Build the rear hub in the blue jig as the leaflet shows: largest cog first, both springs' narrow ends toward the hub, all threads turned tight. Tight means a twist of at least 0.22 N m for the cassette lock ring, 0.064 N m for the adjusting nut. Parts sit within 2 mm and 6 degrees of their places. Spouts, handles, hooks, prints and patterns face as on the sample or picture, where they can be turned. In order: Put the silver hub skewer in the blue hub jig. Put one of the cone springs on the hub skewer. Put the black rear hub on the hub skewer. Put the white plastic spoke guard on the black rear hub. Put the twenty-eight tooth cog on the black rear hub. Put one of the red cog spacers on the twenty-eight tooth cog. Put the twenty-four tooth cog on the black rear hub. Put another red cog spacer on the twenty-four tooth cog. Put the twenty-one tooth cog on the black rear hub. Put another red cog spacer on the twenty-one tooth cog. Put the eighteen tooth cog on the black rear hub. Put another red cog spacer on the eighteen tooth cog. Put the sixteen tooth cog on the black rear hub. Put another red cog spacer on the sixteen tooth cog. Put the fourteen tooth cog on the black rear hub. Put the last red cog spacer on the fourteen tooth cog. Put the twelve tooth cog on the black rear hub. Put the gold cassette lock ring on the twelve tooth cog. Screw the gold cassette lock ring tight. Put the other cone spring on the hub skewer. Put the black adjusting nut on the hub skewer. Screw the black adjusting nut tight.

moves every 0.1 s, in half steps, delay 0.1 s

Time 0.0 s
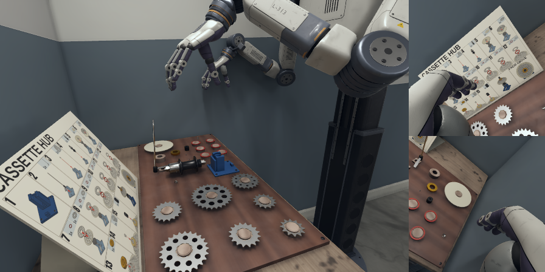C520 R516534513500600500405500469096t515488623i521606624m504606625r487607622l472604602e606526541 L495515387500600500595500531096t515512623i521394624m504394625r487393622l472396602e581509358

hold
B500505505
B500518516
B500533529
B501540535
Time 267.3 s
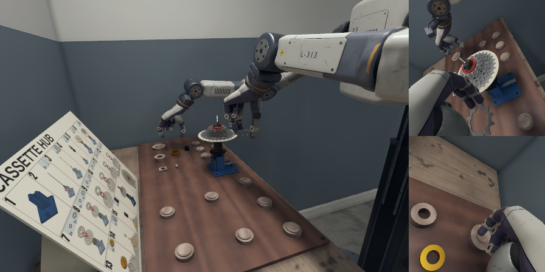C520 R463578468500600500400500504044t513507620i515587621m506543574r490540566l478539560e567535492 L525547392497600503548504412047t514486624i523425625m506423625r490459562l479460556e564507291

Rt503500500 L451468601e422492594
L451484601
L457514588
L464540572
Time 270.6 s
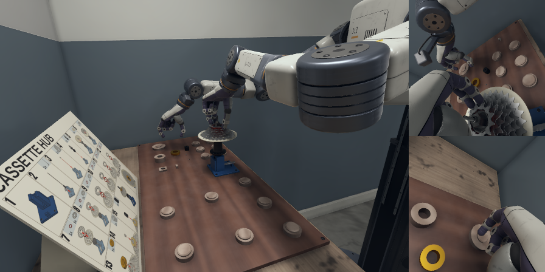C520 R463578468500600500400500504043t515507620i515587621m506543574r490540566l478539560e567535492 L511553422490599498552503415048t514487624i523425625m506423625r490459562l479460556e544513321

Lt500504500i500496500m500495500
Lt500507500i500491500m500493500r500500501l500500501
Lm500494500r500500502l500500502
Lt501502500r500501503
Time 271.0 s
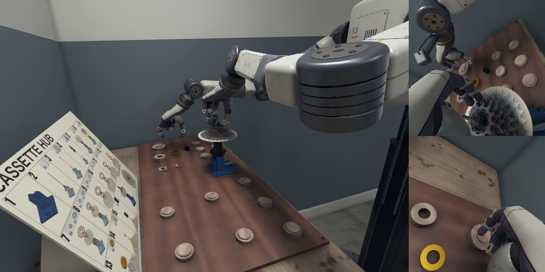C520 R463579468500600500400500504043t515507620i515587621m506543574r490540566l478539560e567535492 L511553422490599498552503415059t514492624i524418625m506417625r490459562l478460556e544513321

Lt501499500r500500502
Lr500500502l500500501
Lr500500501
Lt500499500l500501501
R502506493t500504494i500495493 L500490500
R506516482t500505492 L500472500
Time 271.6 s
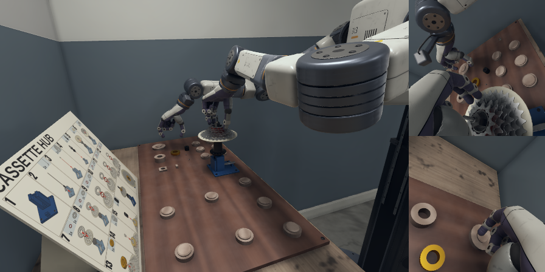C520 R463578468500600500400500504043t515507620i515587621m506543574r490540566l478539560e567535492 L511553422490599498552503415061t515492624i524415625m506415625r490460566l478460559e544513321

R512532467t500504492i500496492 L496450493500498500500l501500501e495470494
R514546454t500504493i500496493 L488434479502494499500e497460484
R514554457t501504495i501497496 L480442451502488499500
R510550471t500503499i500497500m500500499r500500499l501500499e504514486 L479476416502480496500
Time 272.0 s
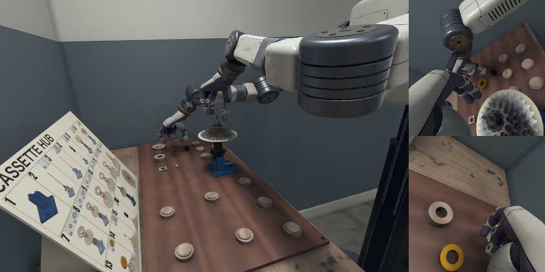C520 R465586461500600500400500504033t515513610i515579610m506543574r490540566l478539560e568538489 L509543420490600498555504416061t515492624i524415625m506415625r490460566l479461560e543508320

R505536488t500502497i500499498m501500500r499500500l501500500 L491512396502474493500
Rt500502500i501497498m500500499r500500499l500500499 L511538392502470493500
R500504500t500506499i501494496m500500497r500500497l500500498 L531552403502470493500
Rt500502499i500499499m499500500r501500500l500499500 L543558412503472495500
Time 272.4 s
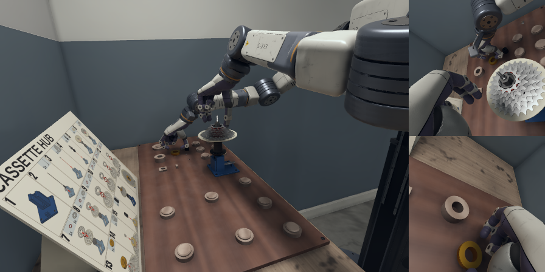C520 R466592459500600500400500503028t516517608i516576608m506544574r490540565l479539559e568540487 L509546399495600498569503428061t515492624i524415625m506415625r490460566l479461560e551507306

Rt500498499i499503500m500500501r500500501l500500501 L550564419503474495500
L553564427501476494500
Ri500502500 L551560436501480494500
L541546453502486496500
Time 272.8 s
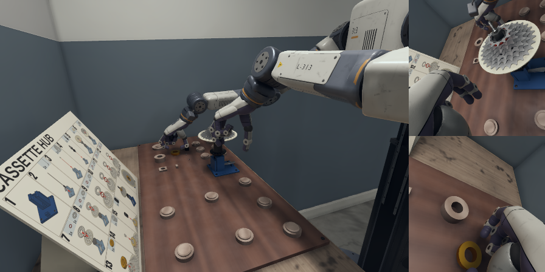C520 R466592459500600500400500504029t515516607i516578607m506544574r490540566l478539559e568540487 L519558383499600499581501442061t515492624i524415625m506415625r490460566l479461560e565511291

L527530470500490497500
L513514487
hold
hold
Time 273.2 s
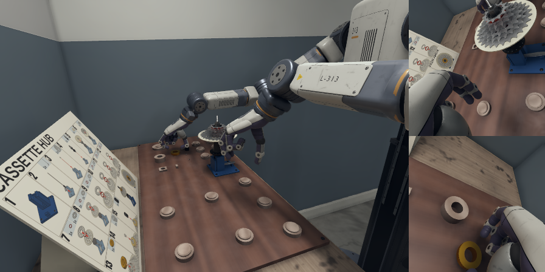C520 R466591459500600500400500504030t515516607i516578607m506544574r490540566l478539560e568540487 L524564378500600500585500447061t515492624i524415625m506415625r490460566l479461560e572511286

hold
R502510499
R502522499
R500528500
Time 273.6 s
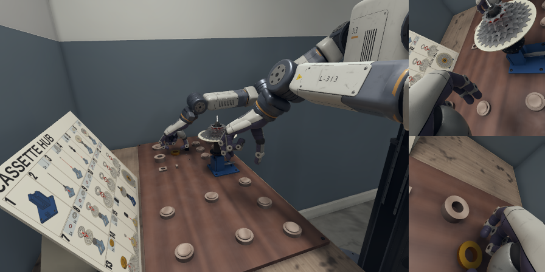C520 R466593459500600500400500504030t515516607i516578607m506544574r490540566l478539560e568540487 L524564378500600500584500446061t515492624i524415625m506415625r490460566l479461560e572511286

R497524500
R499514498
hold
hold
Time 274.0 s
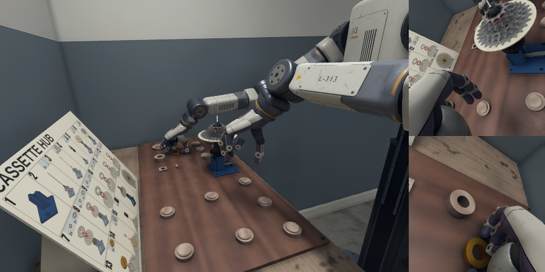C520 R466597459500600500400500504030t515516607i516578607m506544574r490540566l478539560e568541486 L524564378500600500584500446061t515492624i524415625m506415625r490460566l479461560e572511286

hold
hold
Rt501504499i500495500
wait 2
Rt501504500i501495501
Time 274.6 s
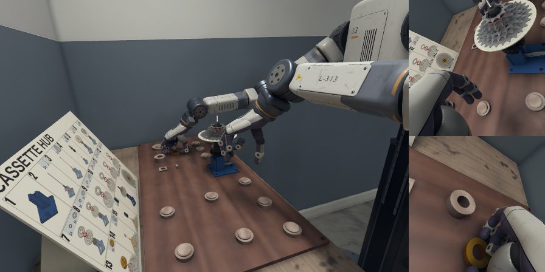C520 R466597459500600500400500504024t516519606i517573607m506544574r490540566l478539560e568541486 L524564378500600500584500446061t515492624i524415625m506415625r490460566l479461560e572511286

hold
Ri500495500
Rt500499500i500499499
Rt499502499i500497498m500500498r500500498l501500498
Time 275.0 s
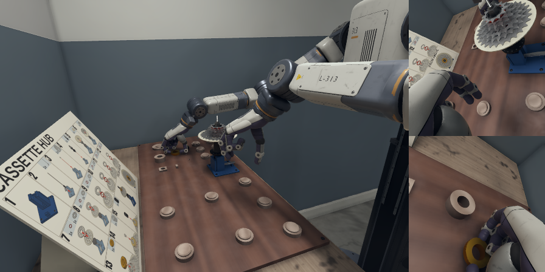C520 R466597459500600500400500504021t517521607i517570608m506544574r490540566l478539560e568541486 L524564378500600500584500446061t515492624i524415625m506415625r490460566l479461560e572511286

Rm500500497r500500497
Rt500505499i501496499m500500497l501500497
Ri501495499m500500497r500500497
Rm500500497r500500497l500500498
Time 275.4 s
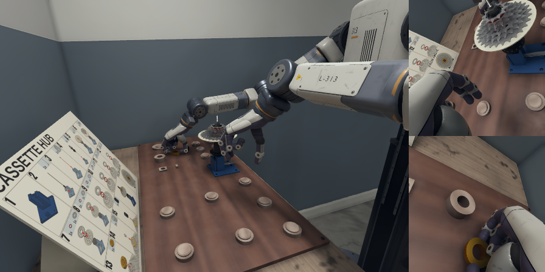C520 R466597459500600500400500504020t516522606i517570607m506544571r490540563l479539557e568541486 L524564378500600500584500446061t515492624i524415625m506415625r490460566l479461560e572511286

Rm500500497r500500497l500500498
R500498500m500500497r500500497l500500498
R500486500
R503472497500498500500m500500497r500501498l500501498
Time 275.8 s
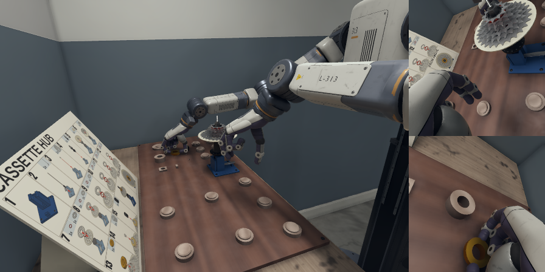C520 R466596459500600500400500504020t516522607i517570608m506544567r490540560l479539554e568541486 L524564378500600500584500446061t515492624i524415625m506415625r490460566l479461560e572511286

R512454490500486500500
R523446481500474500500
R531442474500464500500m500501499r499501499l500501499
R535442471500460500500
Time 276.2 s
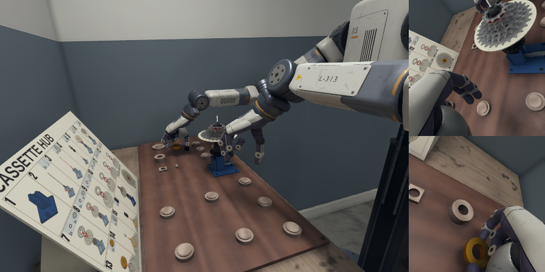C520 R469587456500600500400500492020t517522607i517570608m506544565r490541558l478540553e569540490 L524564378500600500584500446061t515492624i524415625m506415625r490460566l479461560e572511286

R535442471500458500500
R535442471500458500500
R534442469499458498500
R534442469499458498500
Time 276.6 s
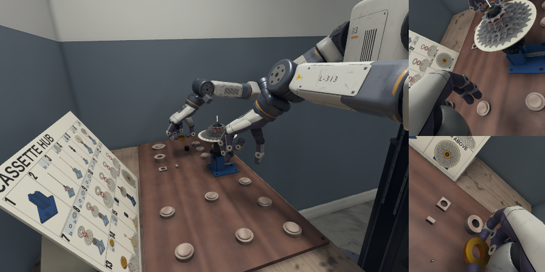C520 R476576450499600501407500464020t517522607i517570608m506545564r490541557l478541552e571539496 L524564378500600500584500446061t515492624i524415625m506415625r490460566l479461560e572511286

R534442469499458498500
R537444469500458500500
R537444466500458500500
R538448468500458497500
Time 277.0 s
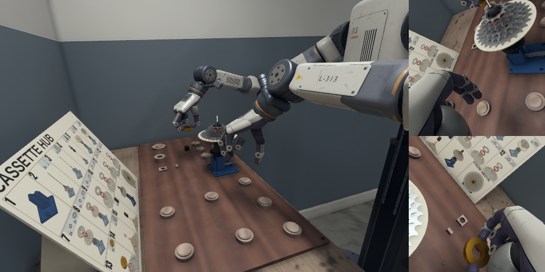C520 R483564443499600500422499438020t517522607i517570608m506545564r490541557l478541552e570535499 L524564378500600500584500446061t515492624i524415625m506415625r490460566l479461560e572511286

R537450469500460497500
R537450466499460498500
R539454465499460498500
R540454464500458500500
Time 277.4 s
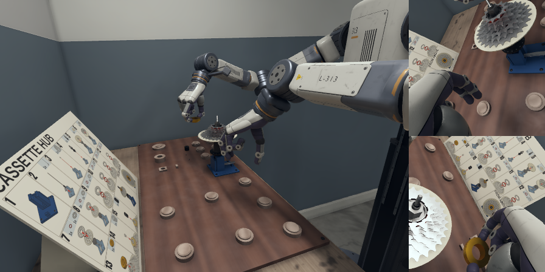C520 R491554437500600500442500419020t517522607i517570608m506545564r490541557l478541552e568532500 L524564378500600500584500446061t515492624i524415625m506415625r490460566l479461560e572511286

R541458465500458500500
R543462464499458498500
R543468461499458498500e485482489
R546476459500458500500
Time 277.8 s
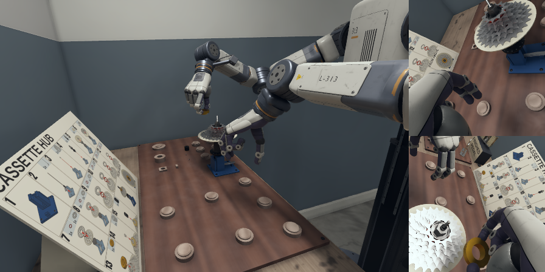C520 R500546429500600500468500405020t517522607i517570608m506545564r490541557l478541552e565528498 L524564378500600500584500446061t515492624i524415625m506415625r490460566l479461560e572511286

R546492459500460500500
R548510460500464497500
R531532474500478497500
R512544490
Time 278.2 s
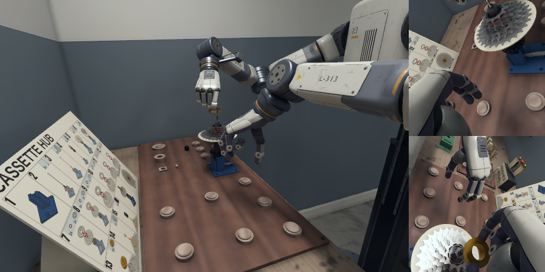C520 R509545421500600500494500400020t517522607i517570608m506545564r490541557l478541552e563527495 L524564378500600500584500446061t515492624i524415625m506415625r490460566l479461560e572511286

R500534500
R498514501500500500500
hold
hold
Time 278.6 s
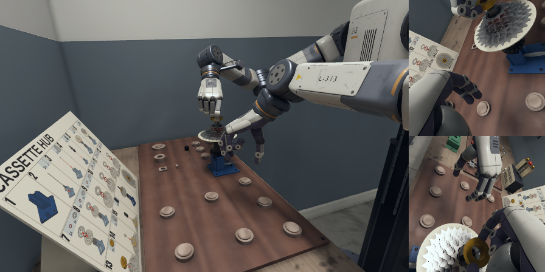C520 R509551421500600500496500400020t517522607i517570608m506545564r490541557l478541552e565530494 L524564378500600500584500446061t515492624i524415625m506415625r490460566l479461560e572511286

hold
R500500500 Le497492500
Re501496502 L500502500e497490500
R500502500e504492502 Le500488500
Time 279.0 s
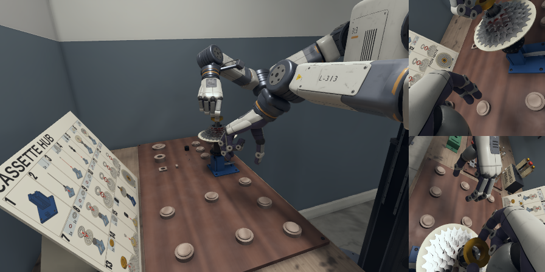C520 R509550421500600500496500400020t517522607i517570608m506545564r490541557l478541552e565530494 L524564378500600500584500446061t515492624i524415625m506415625r490460566l479461560e572511286

Re507488502 Le501488502
Re510486499 Le503484503
Re510482499 Le503480503
Re511478501 Le503476503
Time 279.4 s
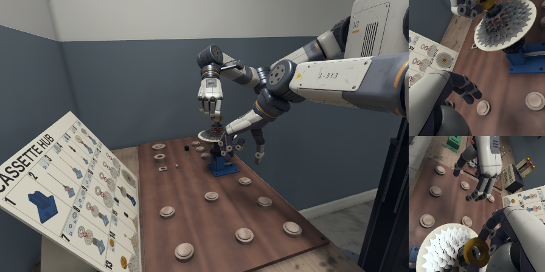C520 R509550421500600500496500400020t517522607i517570608m506545564r490541557l478541552e566528494 L524564378500600500584500446061t515492624i524415625m506415625r490460566l479461560e572508286

Re511476501 Le501476504
Re512476498 L500502500e502476506
Re512476498 Le502476506
Re512474498 Le502476506
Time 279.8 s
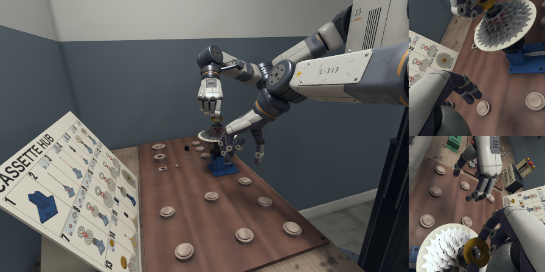C520 R509551421500600500496500400020t517522607i517570608m506545564r490541557l478541552e568523494 L524564378500600500584500446061t515492624i524415625m506415625r490460566l479461560e572503287

R500500500e512474498 Le502476506
Re512474498 L500500500e502476506
Re509478498 Le502480506
R500500500t501503498r500501500e506482498 Le501484504
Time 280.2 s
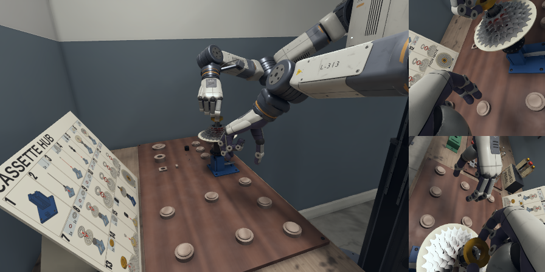C520 R509551421500600500496500400020t517522607i517570608m506545564r490541557l478541552e570518493 L524564378500600500584500446061t515492624i524415625m506415625r490460566l479461560e573498288

R500498500e504488499 Le501488502
Re503492500 L500498500
hold
hold
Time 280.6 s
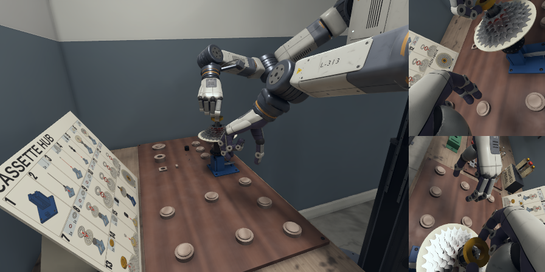C520 R509550421500600500496500400020t518522607i517570608m506545564r490542557l478541552e571515493 L524564378500600500584500446061t515492624i524415625m506415625r490460566l479461560e573496289

R500504503
R501508504
R501510504
R501510502
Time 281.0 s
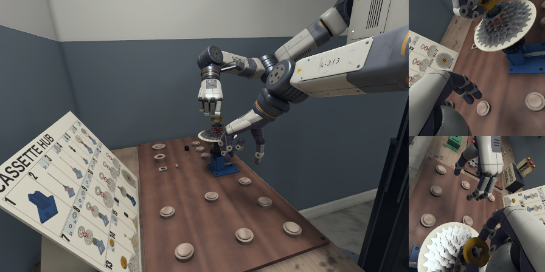C520 R509552421500600500496500400020t518522607i517570608m506545564r490542557l478541552e571515493 L524564378500600500584500446061t515492624i524415625m506415625r490460566l479461560e573496289

R500512500
R500514500
R500512500
R502508499
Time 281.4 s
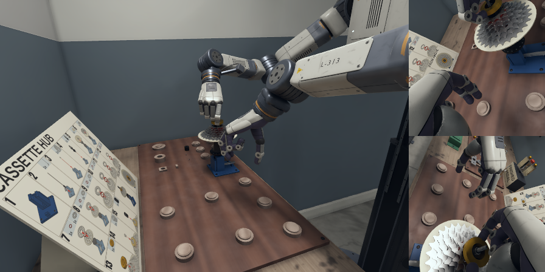C520 R509554421500600500496500400020t518522607i517570608m506545564r490542557l478541552e572516493 L524564378500600500584500446061t515492624i524415625m506415625r490460566l479461560e573496289

hold
hold
hold
R498500501500524500500t500504498i501493498
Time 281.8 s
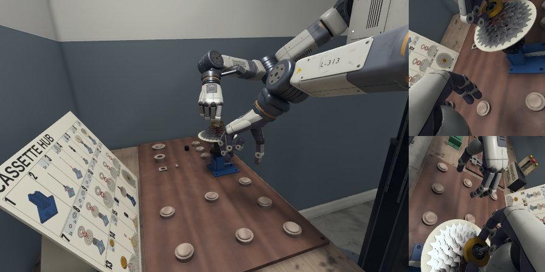C520 R510555421500600500496500400020t518523606i517570608m506545564r490542557l478541552e572517493 L524564378500600500584500446061t515492624i524415625m506415625r490460566l479461560e573496289

R498500501500550500500t500505498m500500499r500501499l500500499
R500500503500576500500
R501500502500592500500t499505498
R501500502498600501500r500500499
